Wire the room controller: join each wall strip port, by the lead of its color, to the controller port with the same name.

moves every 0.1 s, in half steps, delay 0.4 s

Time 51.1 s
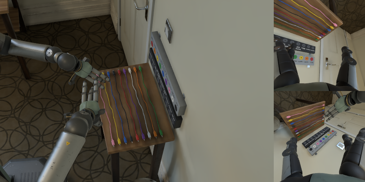C554 R462782434516568572480431570126t500424645i523603629m500574647r477603629e424737313 L449825514540582541429500570126t500576645i523399631m500426647r477399631e344792525

R545506474498526473500e460564503
R547504471495526474500e461562508
R546506462491528476500e460564513
R542508452487530480500e459562517
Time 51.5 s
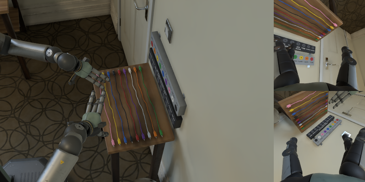C554 R470788426538562568486431571126t500424645i523603629m500574647r477603629e414751307 L449825514540582541429500570126t500576645i523399631m500426647r477399631e344792525

R535516441485532483500e455562519
R528522431481534488500e454558518
R519530422479534494500e452552516
R509536416479532501500e451548518
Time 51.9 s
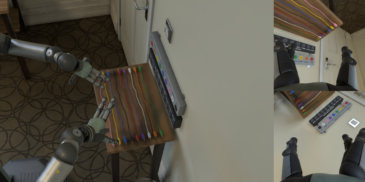C554 R481790419561556556488437576126t500424645i523603629m500574647r477603629e406764309 L449825514540582541429500570126t500576645i523399631m500426647r477399631e344792525

R497542412478530506500e449544517
R488542413478528509500e451538515
R481546413478528513500e452532514
R473546414478526516500e455526513
